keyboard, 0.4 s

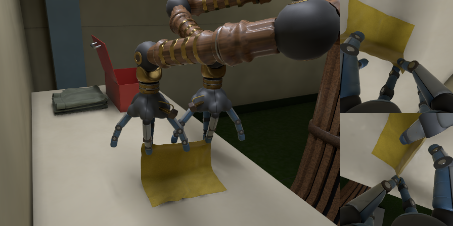R 138 443 863, 0 100 0, -12 0 99, 0, tips 0 -1 179, 116 0 177, 3 13 185, -115 0 177. L -55 441 802, 0 100 1, -8 1 -100, 0, tips 0 17 184, 115 0 177, -1 1 179, -115 0 177. Base. Camera 575, 1 38 93, 100 -2 0

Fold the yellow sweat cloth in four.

R> d6 f9 s12 i2 L> d5 f9 s15 i2
